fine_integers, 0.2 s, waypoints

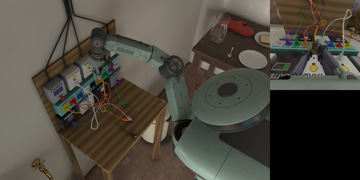R 765 -32 314, 13 1 -99, -3 100 0, 12. Base. Camera 81 568 1250, 39 -51 -77, -80 -60 0
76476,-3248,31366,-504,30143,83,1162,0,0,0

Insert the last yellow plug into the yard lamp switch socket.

78318,-3326,30300,-265,30072,19,0,-43,17,-2
